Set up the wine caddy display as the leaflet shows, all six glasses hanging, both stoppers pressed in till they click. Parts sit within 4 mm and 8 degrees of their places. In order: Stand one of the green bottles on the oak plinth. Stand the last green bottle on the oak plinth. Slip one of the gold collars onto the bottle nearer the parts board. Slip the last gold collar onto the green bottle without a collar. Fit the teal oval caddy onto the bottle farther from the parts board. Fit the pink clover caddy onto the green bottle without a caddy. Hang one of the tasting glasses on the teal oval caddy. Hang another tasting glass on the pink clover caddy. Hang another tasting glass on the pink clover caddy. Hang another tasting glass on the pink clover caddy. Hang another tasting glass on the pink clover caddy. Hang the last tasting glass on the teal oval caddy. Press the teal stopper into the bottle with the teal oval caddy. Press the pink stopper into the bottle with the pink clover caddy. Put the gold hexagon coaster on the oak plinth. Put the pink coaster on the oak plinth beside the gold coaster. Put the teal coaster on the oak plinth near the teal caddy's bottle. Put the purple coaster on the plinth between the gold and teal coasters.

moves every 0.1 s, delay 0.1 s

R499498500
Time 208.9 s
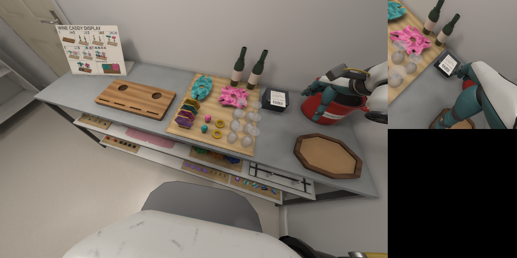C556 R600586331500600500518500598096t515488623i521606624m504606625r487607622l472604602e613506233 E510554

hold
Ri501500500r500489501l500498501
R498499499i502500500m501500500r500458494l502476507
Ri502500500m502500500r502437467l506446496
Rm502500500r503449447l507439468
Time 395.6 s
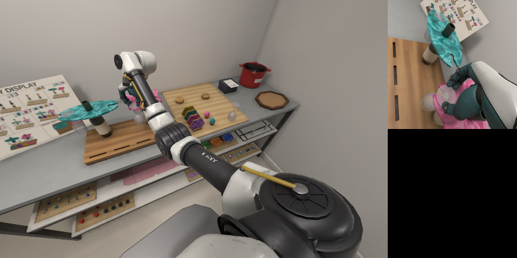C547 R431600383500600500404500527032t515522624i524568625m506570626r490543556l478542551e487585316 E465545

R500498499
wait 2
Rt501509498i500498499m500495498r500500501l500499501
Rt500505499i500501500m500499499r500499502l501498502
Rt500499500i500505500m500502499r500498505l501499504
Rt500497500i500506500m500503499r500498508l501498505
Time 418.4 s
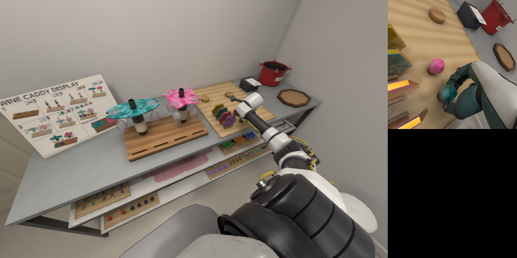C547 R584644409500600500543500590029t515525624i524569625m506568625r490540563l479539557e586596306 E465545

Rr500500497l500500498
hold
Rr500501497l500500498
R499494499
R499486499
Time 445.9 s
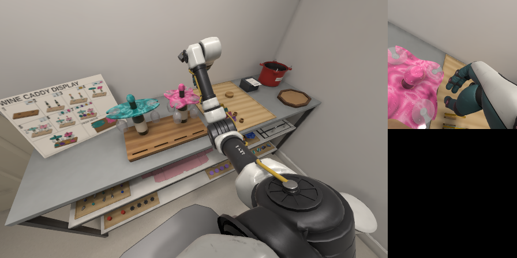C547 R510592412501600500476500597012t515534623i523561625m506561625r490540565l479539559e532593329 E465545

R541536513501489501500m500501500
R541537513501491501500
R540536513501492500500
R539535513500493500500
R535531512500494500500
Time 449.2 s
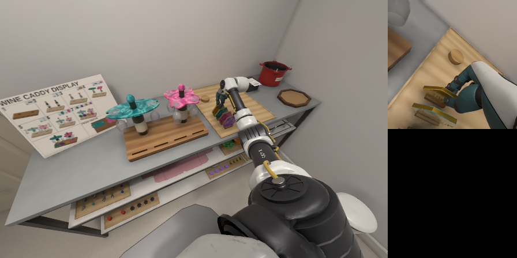C547 R546633426500600500458500591004t515534625i524553626m506554625r490540566l478539559e557594325 E465545

Rr500500497l501501497
Rt502520492i498492496r500500497l501500497
Rt502520493i498492496r500500497
Ri498492496m500495498r500500497l500500498
hold
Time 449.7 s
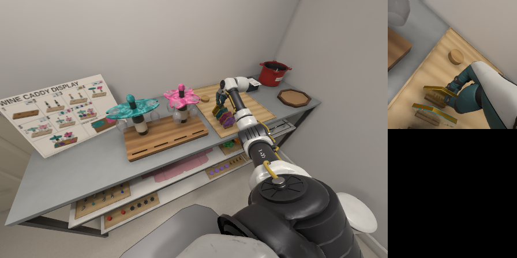C547 R546633426500600500458500591003t515535625i524552626m506554624r490540561l479539555e557595325 E465545

R500493498i498492496r500501497l500500498
R500484498
R498473497r500501498l500501498
R496465495500499500500
R489460490501498500500r499501498
R480455483502497501500
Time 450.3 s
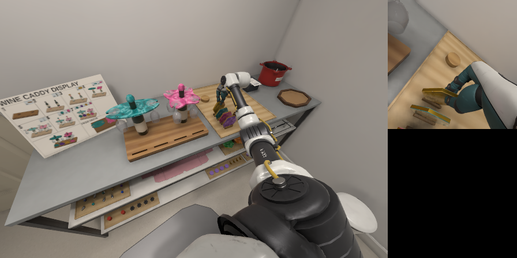C547 R546625425500600500458500591003t513535625i523551626m506555625r490541558l479540552e559593325 E465545

R473457474503498502500t505521493i499494497r500501499l500501499
R471464465504501502500
R471475456505504503500
R472485448506508503500
R474493443505510503500
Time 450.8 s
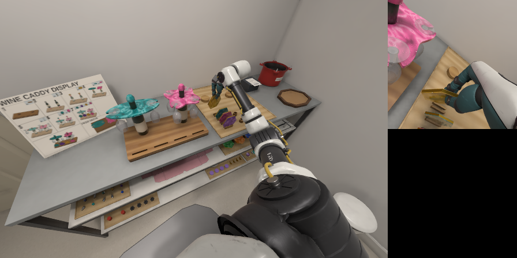C547 R532607410498600508459492591003t514535625i524551626m506555625r490542556l478541551e574595316 E465545

R473500441504510503500
R471505445504508503500
R467510449505504502500
R462515456506498502500t506521492i498494497m499493496r499501499
R457521464506493503500
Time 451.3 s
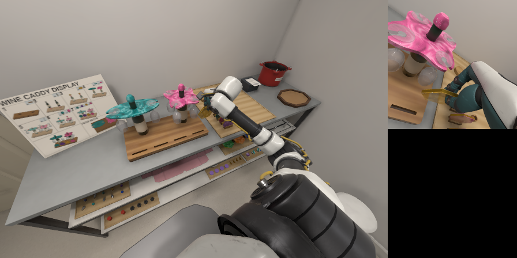C547 R519608386496599517471483594003t514535625i524551626m506555625r490542556l478541551e581601306 E465545

R455525470506490503500
R455526472506491503500
R459524474506493502500
R463522476506496502500
R469518480
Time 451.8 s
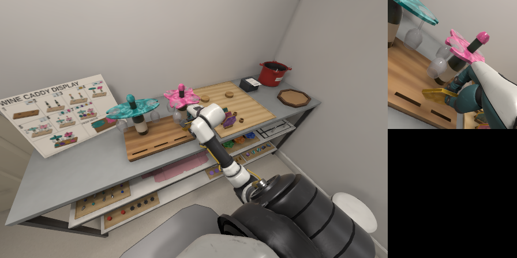C547 R497621370488596527460470587003t514535625i524551626m506555625r490543556l478541551e545631282 E465545

R475514484502500501500
R483509489
R491505494
hold
hold
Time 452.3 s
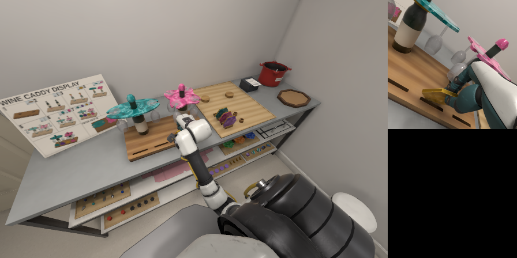C547 R488627365487595530460467586003t514535625i524551626m506555625r490543556l478541551e532634272 E465545

R500498499
hold
R499498499500502500500t507522492i498494497m500494497
R499498499500505500500
R498498499499507499500
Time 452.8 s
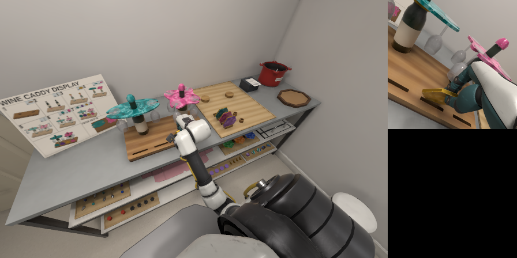C547 R488627365487595530462468586003t514535625i523551626m506555625r490543556l478541551e531634271 E465545

R498498500499507499500
R498498500500507499500
R499498500500507500500
R499499500500506500500
R499499500500505499500
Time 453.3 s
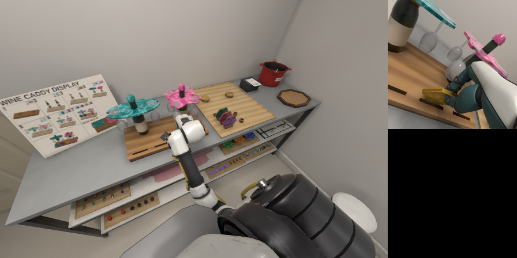C547 R487627366492595530473469591003t514535625i523551626m506555625r490543556l478541551e522634269 E465545

R499498499
R499497499500501500500
hold
R500498499
hold
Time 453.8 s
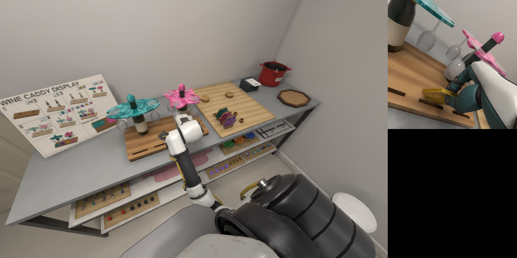C547 R487627366493595530475469592003t514535625i523551626m506555625r490543556l478541551e520634269 E465545

R500500498
R499502498
R499503497
R500503497
R501502496
R501501496
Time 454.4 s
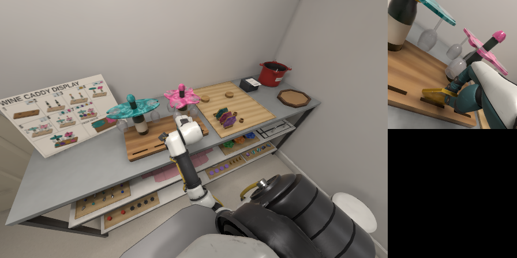C547 R487629365493595530475469592003t514535625i523551626m506555625r490543556l478541551e520634267 E465545

hold
hold
hold
R498495502499499500500
R497492504
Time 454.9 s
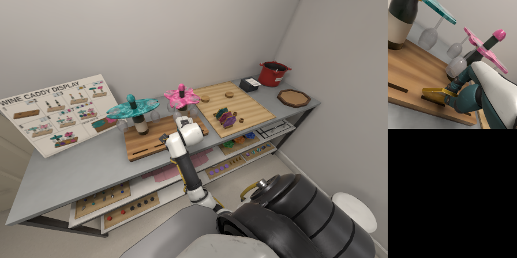C547 R488629365493595530475469592003t514535625i523551626m506555625r490543556l478541551e521634266 E465545

R498492504t508522492i499494497m500495498
hold
hold
R499498499
hold
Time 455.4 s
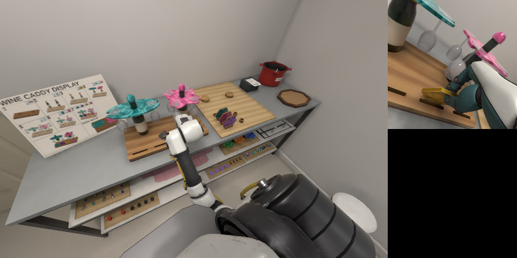C547 R487627366493595529474470592003t515535625i524552626m507555625r490543556l478541551e520634269 E465545

hold
R499499500
R499500501
R499500501
R499500501
hold
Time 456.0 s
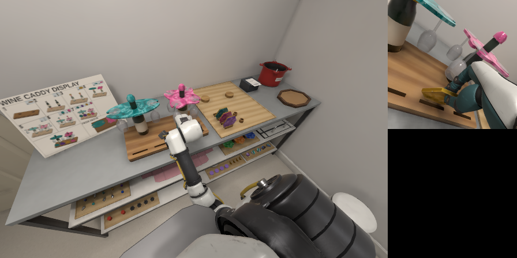C547 R487628367493595529474470592003t515535625i524552626m507555625r490543556l478541551e521633270 E465545

hold
R500499499
hold
R500500498
R499500498
hold
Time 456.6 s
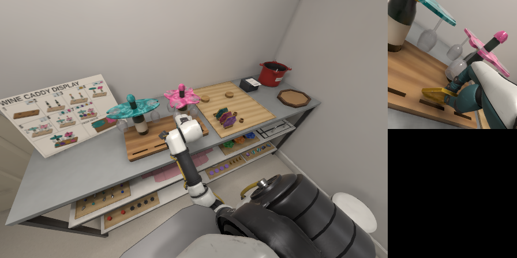C547 R487629367493595529474470592003t515535625i524552626m507555625r490543556l478541551e521634269 E465545

R499500499
hold
R500500499
R500498499
hold
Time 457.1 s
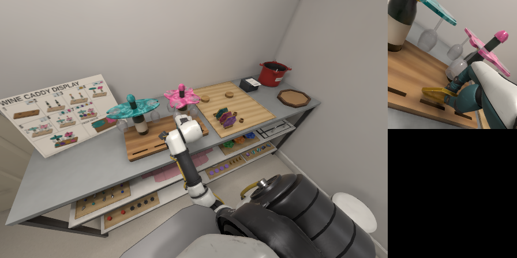C547 R487629367493595529474470592003t515535625i524552626m507555625r490543556l478541551e521634269 E465545

hold
R499498499
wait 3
R500497498
R501497496
R502498494
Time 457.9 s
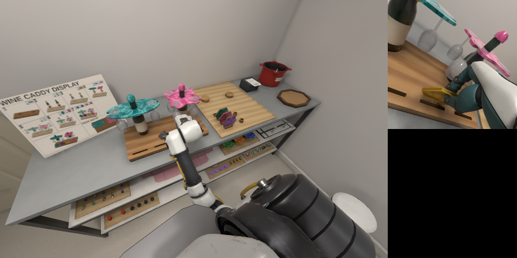C547 R487629367493595529474470592003t515536625i524552626m507555625r490543556l478541551e521634269 E465545

R502499493
R501499494501500499500
R500499496
hold
R500499498
